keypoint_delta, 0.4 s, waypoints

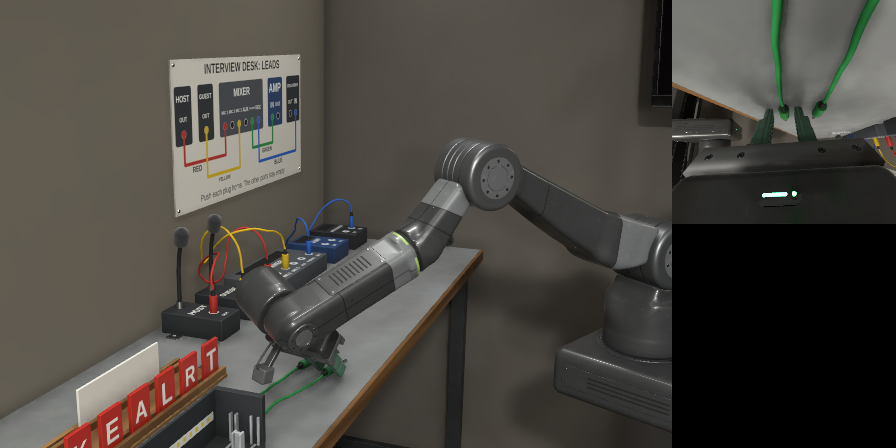R -9 525 1242, 39 71 59, -83 0 56, 29. Base. Camera 1342, 0 22 97, 100 0 0

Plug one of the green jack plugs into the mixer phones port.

R500494500476500517524500484 B500500500
